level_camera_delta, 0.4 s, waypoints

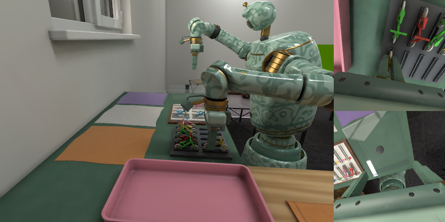R 162 148 1156, 0 100 0, 18 0 98, 110. L 139 308 531, 0 100 0, 9 0 100, 8. Base. Camera 346, 0 35 94, 100 -1 0

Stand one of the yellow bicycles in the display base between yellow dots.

R500500500500500500500 L500446507500500500499 B500500500
